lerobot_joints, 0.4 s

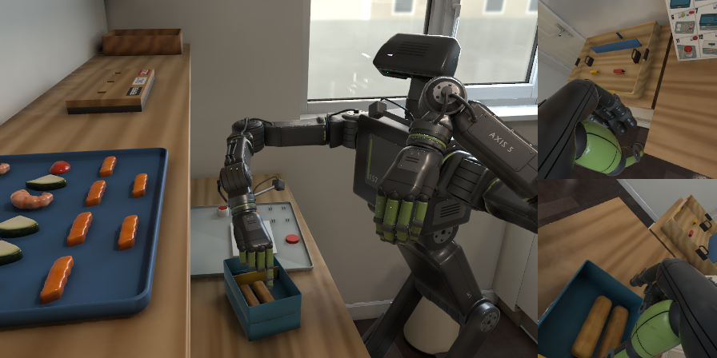R joints 87 26 -90 91 105 -52 -28, 470 33 134, 0 5 -100, 6 100 5, 66, tips 15 -9 124, 15 102 125, 6 44 74, -10 41 65, -21 39 59. L joints 116 71 -69 122 85 -115 69, 372 335 373, -1 0 -100, -90 -43 1, 18, tips 15 -30 125, 21 -63 125, 5 -63 125, -12 -63 122, -27 -66 109. Torso joints 448. Base. Camera 831 822 740, -40 -83 -40, -90 44 0
{"right_j1.pos": 87.3, "right_j2.pos": 26.0, "right_j3.pos": -90.2, "right_j4.pos": 90.8, "right_j5.pos": 105.1, "right_j6.pos": -52.0, "right_j7.pos": -28.1, "right_grip.pos": 69, "right_thumb_x.pos": 14.9, "right_thumb_y.pos": -8.6, "right_thumb_z.pos": 124.1, "right_index_x.pos": 15.1, "right_index_y.pos": 102.0, "right_index_z.pos": 125.0, "right_middle_x.pos": 6.5, "right_middle_y.pos": 43.6, "right_middle_z.pos": 73.7, "right_ring_x.pos": -9.7, "right_ring_y.pos": 40.7, "right_ring_z.pos": 65.4, "right_little_x.pos": -21.1, "right_little_y.pos": 39.2, "right_little_z.pos": 58.8, "left_j1.pos": 116.0, "left_j2.pos": 70.6, "left_j3.pos": -68.9, "left_j4.pos": 122.0, "left_j5.pos": 84.8, "left_j6.pos": -114.6, "left_j7.pos": 68.9, "left_grip.pos": 19, "left_thumb_x.pos": 14.9, "left_thumb_y.pos": -30.0, "left_thumb_z.pos": 124.7, "left_index_x.pos": 20.8, "left_index_y.pos": -63.4, "left_index_z.pos": 125.4, "left_middle_x.pos": 4.5, "left_middle_y.pos": -63.4, "left_middle_z.pos": 124.8, "left_ring_x.pos": -12.3, "left_ring_y.pos": -63.3, "left_ring_z.pos": 121.6, "left_little_x.pos": -27.3, "left_little_y.pos": -65.6, "left_little_z.pos": 108.9, "t1.pos": 447.7, "forward.pos": 0.0, "left.pos": 0.0, "turn_left.pos": 0.0}

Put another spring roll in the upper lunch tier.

{"right_j1.pos": 87.6, "right_j2.pos": 24.5, "right_j3.pos": -90.3, "right_j4.pos": 85.9, "right_j5.pos": 107.9, "right_j6.pos": -53.1, "right_j7.pos": -32.3, "right_grip.pos": 69, "right_thumb_x.pos": 15.0, "right_thumb_y.pos": -7.7, "right_thumb_z.pos": 124.5, "right_index_x.pos": 15.1, "right_index_y.pos": 101.8, "right_index_z.pos": 124.3, "right_middle_x.pos": 6.5, "right_middle_y.pos": 43.6, "right_middle_z.pos": 73.8, "right_ring_x.pos": -9.8, "right_ring_y.pos": 40.5, "right_ring_z.pos": 65.0, "right_little_x.pos": -20.9, "right_little_y.pos": 39.3, "right_little_z.pos": 58.7, "left_j1.pos": 116.0, "left_j2.pos": 70.6, "left_j3.pos": -68.9, "left_j4.pos": 122.1, "left_j5.pos": 84.8, "left_j6.pos": -114.6, "left_j7.pos": 69.0, "left_grip.pos": 19, "left_thumb_x.pos": 14.8, "left_thumb_y.pos": -30.1, "left_thumb_z.pos": 124.7, "left_index_x.pos": 20.7, "left_index_y.pos": -63.4, "left_index_z.pos": 125.4, "left_middle_x.pos": 4.6, "left_middle_y.pos": -63.5, "left_middle_z.pos": 124.8, "left_ring_x.pos": -12.2, "left_ring_y.pos": -63.5, "left_ring_z.pos": 121.7, "left_little_x.pos": -27.3, "left_little_y.pos": -65.7, "left_little_z.pos": 108.9, "t1.pos": 448.0, "forward.pos": -0.1, "left.pos": 0.0, "turn_left.pos": 0.0}
